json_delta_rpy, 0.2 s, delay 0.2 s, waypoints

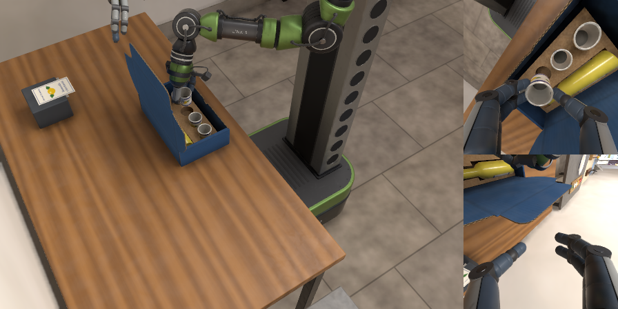R 586 -127 323, 43 75 -51, -6 58 81, 45, tips 0 -32 145, 12 30 146, -12 30 146. L 460 -24 116, -10 -17 -98, 77 61 -18, 31, tips 0 24 144, 12 -24 146, -12 -25 146. Base. Camera 857 865 1099, -32 -51 -80, -85 53 1

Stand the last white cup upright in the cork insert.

{"right": {"position": {"x": -0.1, "y": -0.5, "z": -0.3}, "rotation": {"roll": 0.5, "pitch": 0.0, "yaw": -0.3}, "grip": 0.35, "thumb": {"thumb_x": 0.0, "thumb_y": -0.1, "thumb_z": 0.0}, "index": {"index_x": 0.0, "index_y": 0.5, "index_z": 0.0}, "middle": {"middle_x": 0.0, "middle_y": 0.1, "middle_z": 0.0}}, "left": {"position": {"x": -2.6, "y": -4.9, "z": -3.8}, "rotation": {"roll": -0.7, "pitch": 0.1, "yaw": 0.0}, "grip": 0.13, "thumb": {"thumb_x": 0.0, "thumb_y": -19.1, "thumb_z": -6.6}, "index": {"index_x": 0.0, "index_y": 15.9, "index_z": -5.0}, "middle": {"middle_x": 0.0, "middle_y": 16.9, "middle_z": -5.0}}, "base": {"forward": 0.2, "left": 0.3, "turn_left": 0.0}}
